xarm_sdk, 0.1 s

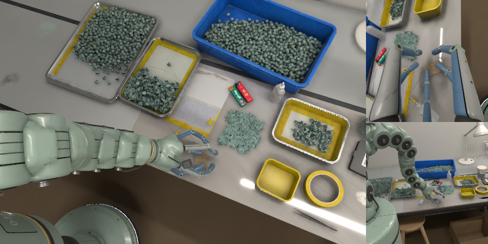R 497 -387 29, 37 -57 -74, -40 62 -68, 50, tips 0 -31 191, 30 -10 191, 18 25 192, -18 25 192, -29 -10 192. Camera 307 -460 808, 32 22 -92, 39 -92 -8
arm.set_servo_cartesian([496.9, -386.5, 29.3, -137.4, 0.0, -147.3])
arm.set_gripper_position(233)
arm.move_thumb(0.0, -31.2, 191.3)
arm.move_index(29.7, -9.6, 191.3)
arm.move_middle(18.4, 25.3, 191.5)
arm.move_ring(-18.3, 25.1, 192.0)
arm.move_little(-29.4, -9.5, 191.6)

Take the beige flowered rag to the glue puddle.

arm.set_servo_cartesian([497.4, -393.3, 28.4, -137.1, -0.2, -147.3])
arm.set_gripper_position(252)
arm.move_index(29.8, -9.4, 191.3)
arm.move_middle(19.5, 27.5, 192.2)
arm.move_ring(-20.5, 28.5, 193.3)
arm.move_little(-29.5, -9.3, 191.6)
